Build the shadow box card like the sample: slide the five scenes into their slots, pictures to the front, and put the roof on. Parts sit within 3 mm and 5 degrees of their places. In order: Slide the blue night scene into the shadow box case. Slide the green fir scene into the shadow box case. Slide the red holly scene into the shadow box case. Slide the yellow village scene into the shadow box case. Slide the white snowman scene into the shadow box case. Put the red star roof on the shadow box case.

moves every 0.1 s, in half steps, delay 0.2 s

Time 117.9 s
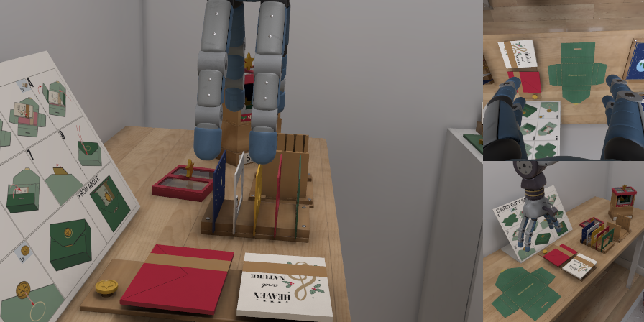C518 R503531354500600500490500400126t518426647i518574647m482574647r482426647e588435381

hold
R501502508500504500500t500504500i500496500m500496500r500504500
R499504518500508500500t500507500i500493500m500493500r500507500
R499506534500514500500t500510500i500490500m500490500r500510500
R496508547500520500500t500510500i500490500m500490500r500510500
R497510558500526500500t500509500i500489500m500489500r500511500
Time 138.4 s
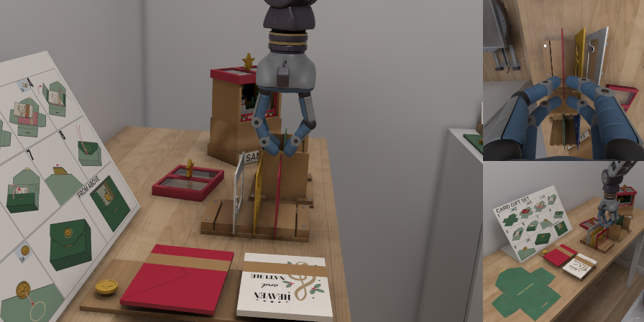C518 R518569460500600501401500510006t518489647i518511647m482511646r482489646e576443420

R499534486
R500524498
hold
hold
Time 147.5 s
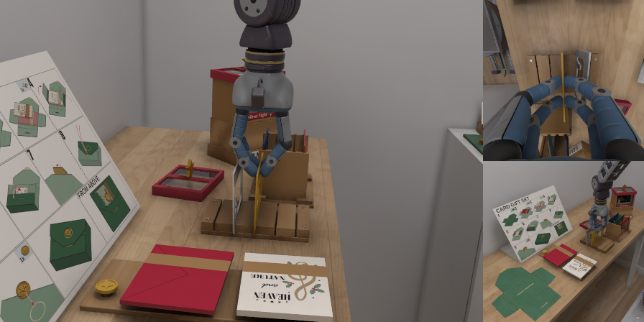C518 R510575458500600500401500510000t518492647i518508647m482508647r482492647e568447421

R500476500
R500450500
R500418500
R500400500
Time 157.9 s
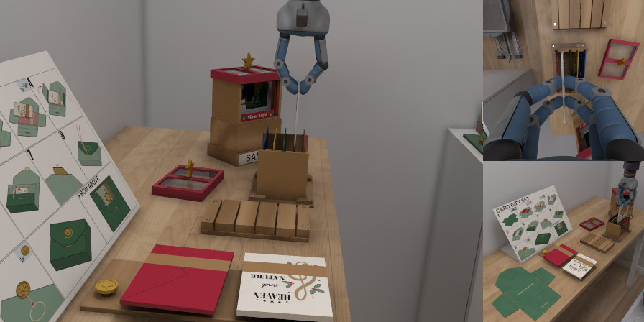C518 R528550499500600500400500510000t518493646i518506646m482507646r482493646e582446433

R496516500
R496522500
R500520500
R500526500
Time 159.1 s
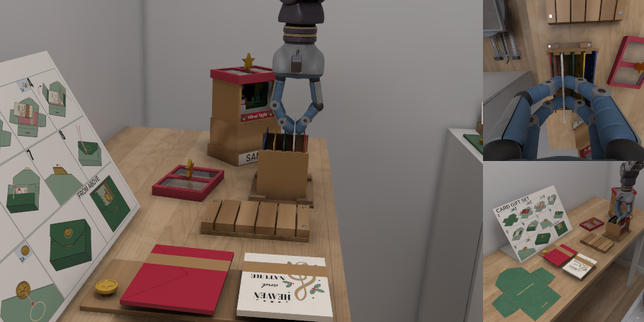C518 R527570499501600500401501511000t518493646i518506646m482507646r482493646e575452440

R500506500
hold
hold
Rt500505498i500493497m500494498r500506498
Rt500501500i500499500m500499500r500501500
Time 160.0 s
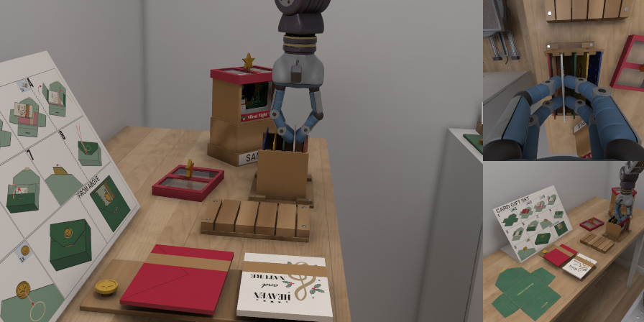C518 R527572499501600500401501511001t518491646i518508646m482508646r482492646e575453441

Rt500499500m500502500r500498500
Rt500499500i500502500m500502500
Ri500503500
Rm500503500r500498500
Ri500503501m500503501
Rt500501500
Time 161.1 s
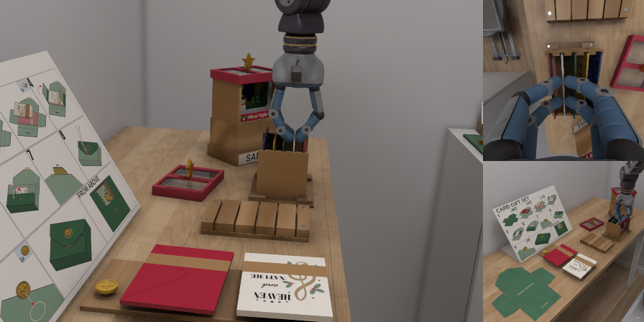C518 R527571499501600500401501511004t518491646i518510646m482511646r482490646e575452440

R462472499500504500500i500501500
R431488496500508500500t500498500
R405496496500512500500
R385504495500514500500
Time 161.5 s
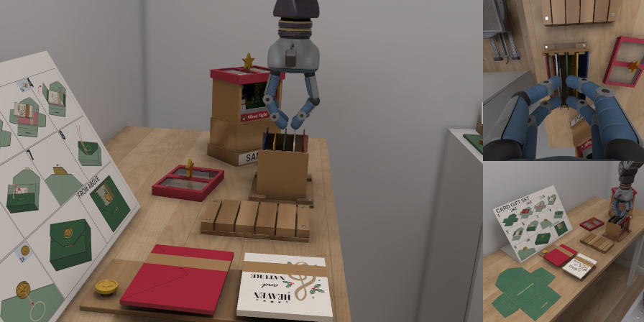C518 R522565499501600500401501513006t518490646i518512646m482511646r482489646e573453439

R383506496500514502500
R385518493500514502500
R391530495500512502500
R401550496
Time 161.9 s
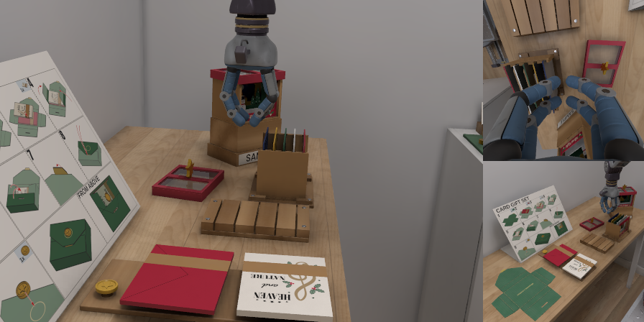C518 R500565497500600500402500522007t518489646i518512646m482511646r482489646e560462441

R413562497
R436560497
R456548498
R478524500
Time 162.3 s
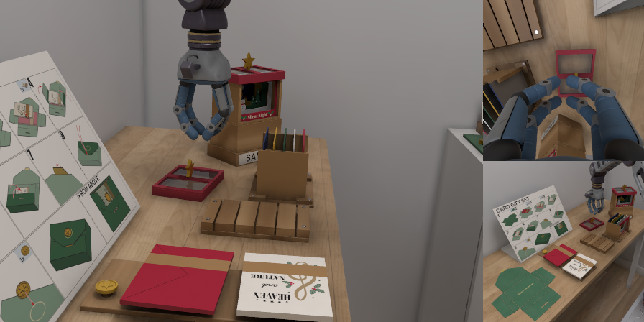C518 R481576496501600500403501526007t518489646i518512646m482511646r482489646e548476444

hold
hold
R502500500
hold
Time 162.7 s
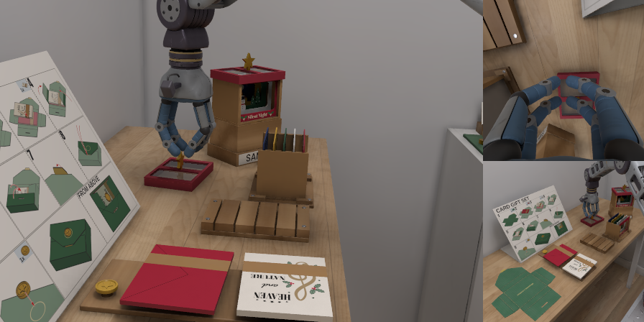C518 R477580496500600500403500526007t518489646i518512646m482511646r482489646e546479444

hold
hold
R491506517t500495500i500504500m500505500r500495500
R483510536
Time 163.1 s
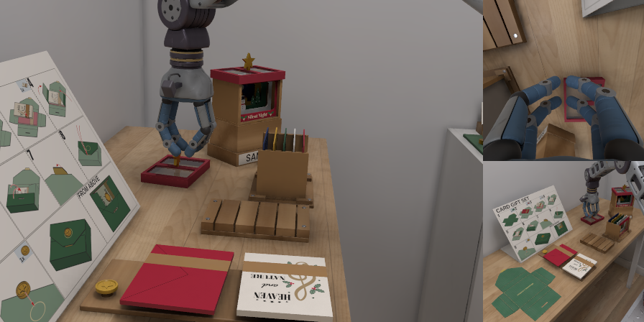C518 R477580496500600500403500526007t518489646i518512646m482511646r482489646e546479444

R476516552i500504500
R476516554
R478522546
R485524533500498500500
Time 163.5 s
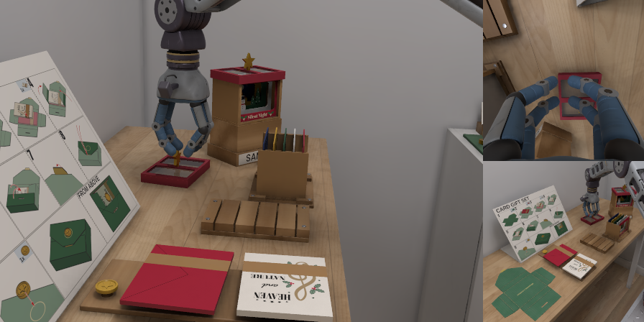C518 R474582504500600500403500526016t518484646i518515646m482516646r482485646e543488450

R492526519
R497528508
R498528502
R500530500
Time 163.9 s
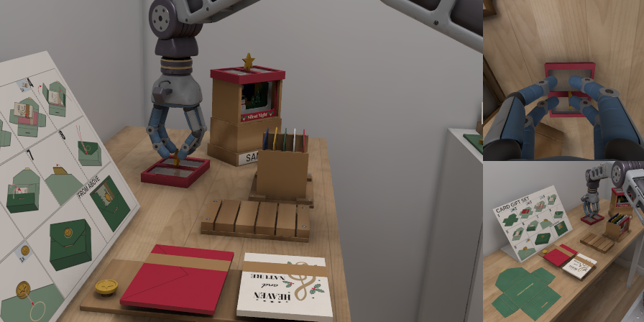C518 R471587509500600500403500525016t518484646i518516646m482516646r482484646e541496453

R502528498m500502502
Rm500505504
R506522498m500506506
Rm500508507
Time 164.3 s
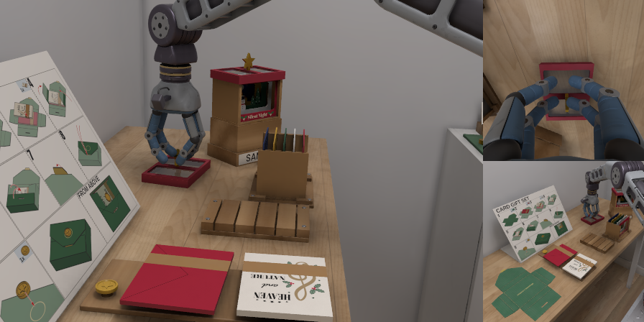C518 R470589510499600501403499525016t518484646i518516646m482511642r482484646e540497453

Rt500500501m500509508
R506512498m500510508
R504496498m500512508
R502484502m500513507
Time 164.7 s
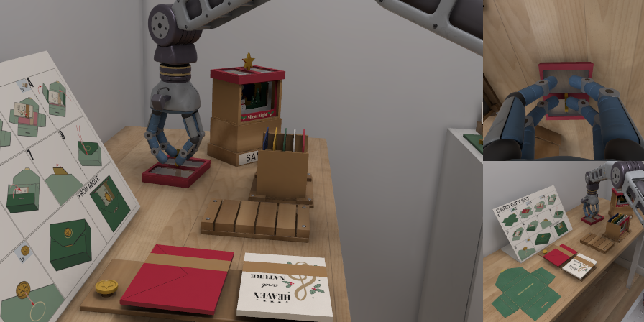C518 R470588510499600502403499525016t518484647i518516646m482511644r482484646e540496453

R499478508498502498500m500510504
R497480512m500498498
R493498515500502500500m500494496
R495512514500502500500m500493496
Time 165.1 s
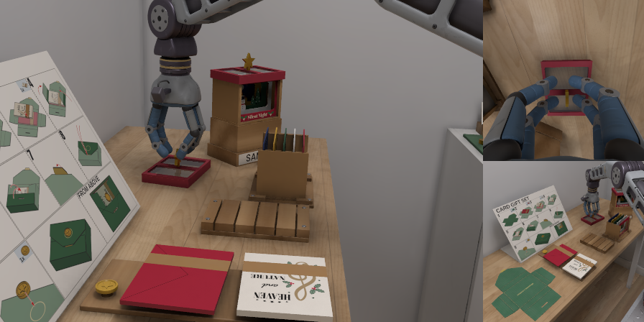C518 R470585511500600500403500526016t518484647i518516646m482523651r482484646e540497453

R497522508
R498528502
R500528500
R500524500
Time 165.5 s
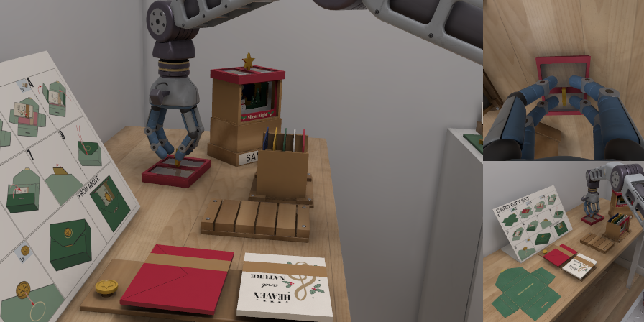C518 R469588513500600500404500526016t518484647i518516646m482517647r482484646e540502455

hold
hold
hold
hold
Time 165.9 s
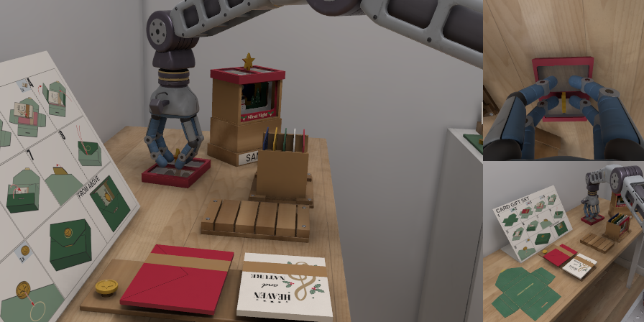C518 R469591513500600500404500526016t518484647i518516646m482516647r482484646e539503455

Rt500503499i500499500m500497499r500501500
Rt500506499i500495500m500494499r500504500
Rt500506500m500494500
Ri500495500r500504500
Rt500504500i500495500m500496500r500504500
Rt500505500i500495500m500495500r500504500
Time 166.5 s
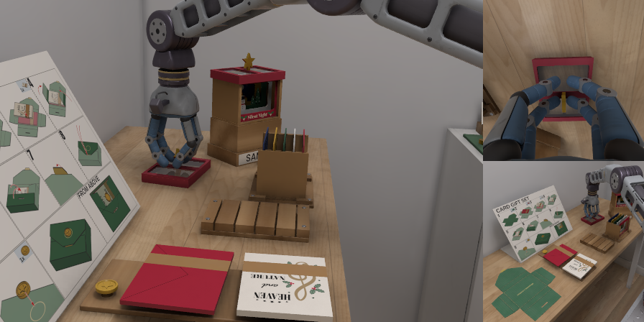C518 R469591513500600500404500526006t518490647i518512647m482511647r482488646e539503455

Rt500505500i500495500m500494500r500504500
Rt500504500i500495500m500499500r500499500
Rt500502499i500495498m500494497r500505498
Rt500506496i500489494m500488493r500513494
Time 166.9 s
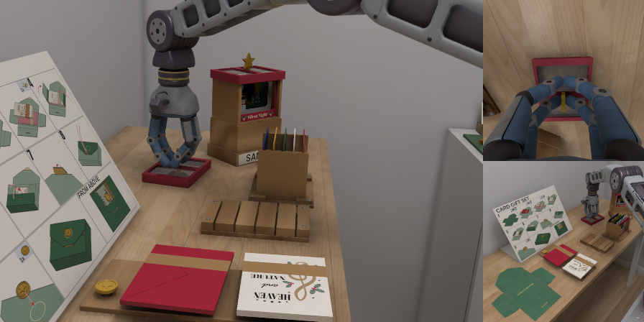C518 R469591513500600500404500526000t518494647i518507647m482509648r482489647e539503455

R500498500t500502498i500496497m500495497r500506498
R504478498
R510456497
R527436492500498500500t500502499m500495498
R547432484498496500500
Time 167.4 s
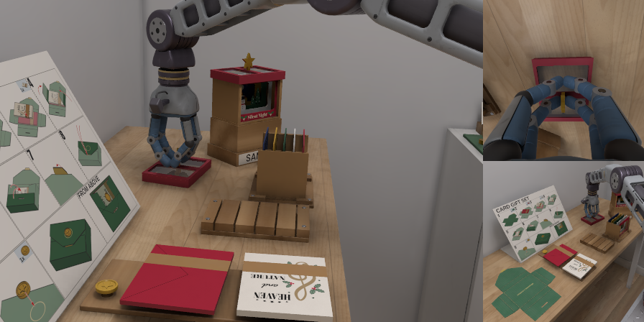C518 R470587513500600500404500526000t518494646i518507646m482508646r482490647e540500454

R566422476500492500500
R576420474500492500500
R582418473500492500500
R584422473498492500500
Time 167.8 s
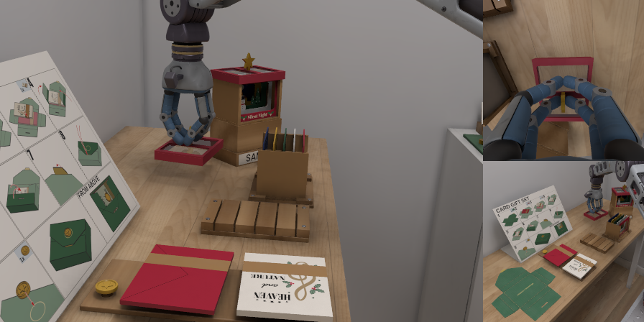C518 R480575509500600500403500523000t518494646i518507646m482508646r482490647e549480450

R592436468498490498500
R600452466500490498500
R607474463500492498500
R607486463500492500500
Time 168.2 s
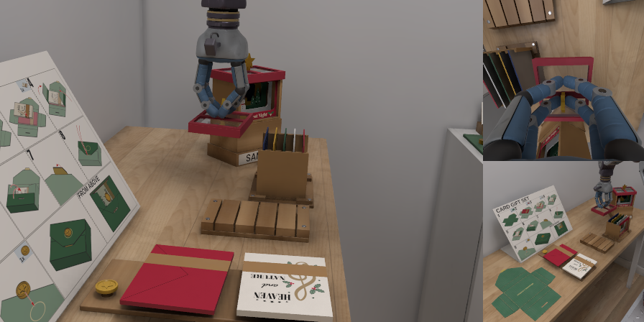C518 R500560503500600500401500516000t518494646i518507646m482508646r482490647e563461442

R596498468
R578502473500494500500
R551516484
R527522490
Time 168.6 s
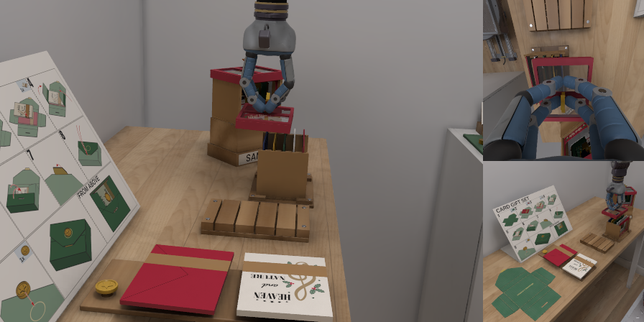C518 R517558497499600501401499512000t518494646i518507646m482508646r482490647e575450435

R508520497
hold
hold
hold
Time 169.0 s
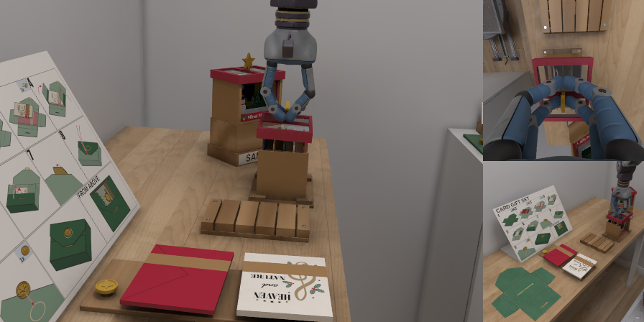C518 R522562495499600500401499511000t518494646i518507646m482508646r482490647e576449435

hold
hold
R498510498500498496500
R498520498500498494500
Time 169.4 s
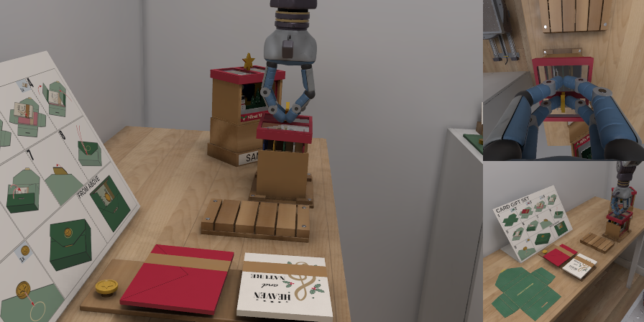C518 R522562495500600500401500511000t518494646i518507646m482508646r482490647e576449435

R498526498
R500522500500500498500
R500518500
R500514500
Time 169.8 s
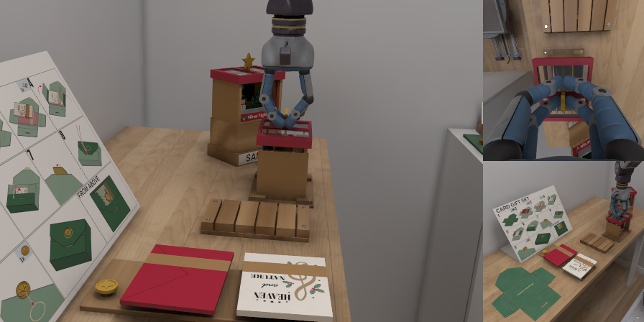C518 R522566495502600500401502510000t518494646i518507646m482508646r482490647e574451437

R500508500
hold
hold
Ri500497499
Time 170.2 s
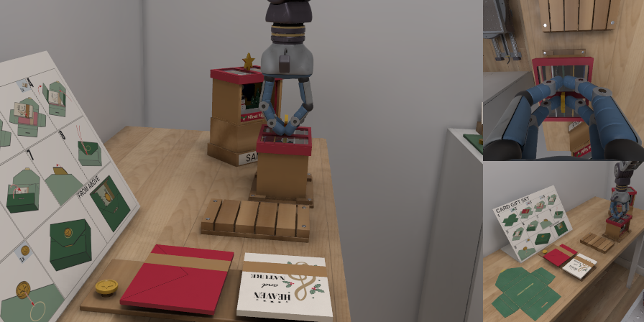C518 R522568495503600500401503510000t518494646i518507646m482508646r482490647e573452437

Rt500499500i500500499m500498499r500503499
Rt500495500i500505500m500503499r500498499
Rt500492501i500508501m500506500r500496500
Rm500506500r500495500
Rm500505501
hold
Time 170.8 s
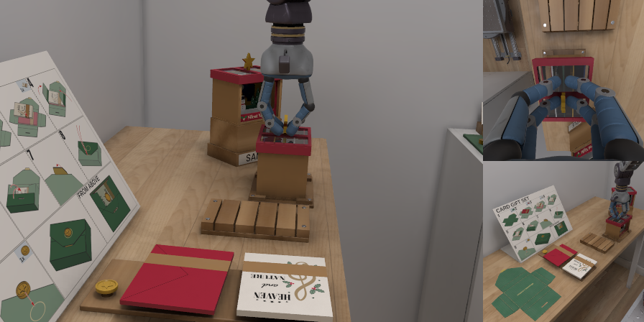C518 R522568495503600500401503510010t518487647i518513646m482513646r482487646e573452437

Rm500501500
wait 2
R500480500t500497500i500503500m500503500r500498500
R500458500t500493499i500507500m500506500r500494500
R500432502t500490499i500510500m500509500r500491500
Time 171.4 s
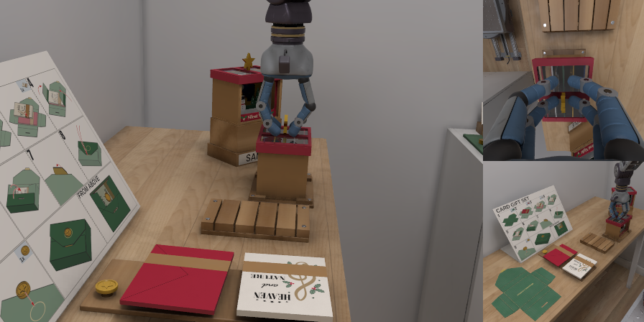C518 R522567495503600500401503510014t518485647i518515647m482515646r482484646e574452437

R500418502t500489500i500511500m500511500r500489500
R500408500
R500412500
R500430500t500499500
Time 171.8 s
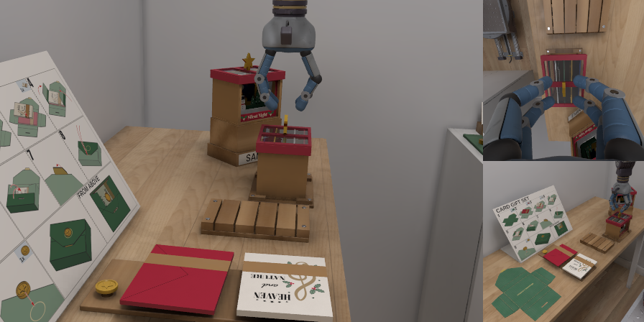C518 R522549495502600500401502510038t518473647i518527647m482527646r482473647e578447432

R500450500
R500474500
R500490500
hold
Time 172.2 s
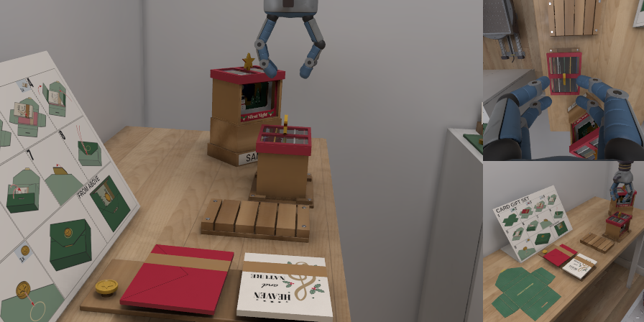C518 R522541495502600500401502510039t518472647i518528647m482528646r482472647e580445430

hold
R500500500
hold
hold
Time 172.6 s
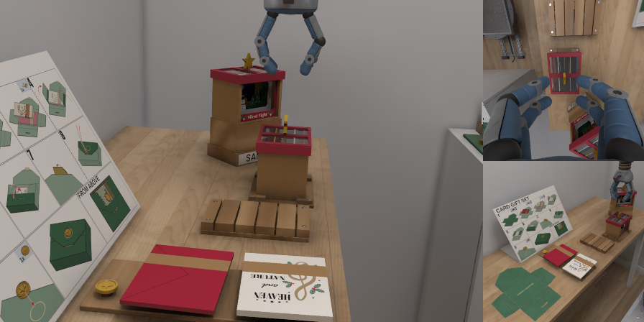C518 R522541495503600500401503510039t518472647i518528647m482528646r482472647e580445430

hold
hold
hold
hold
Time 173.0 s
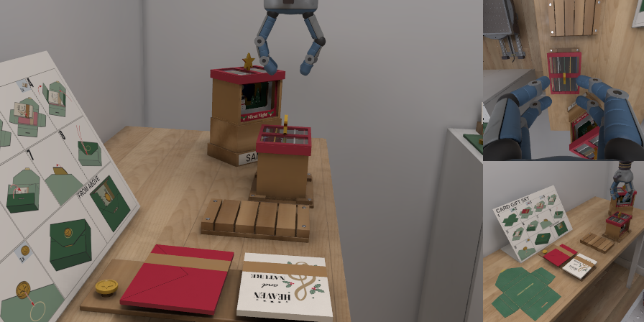C518 R522541495503600500401503510039t518472647i518528647m482528646r482472647e580445430

done
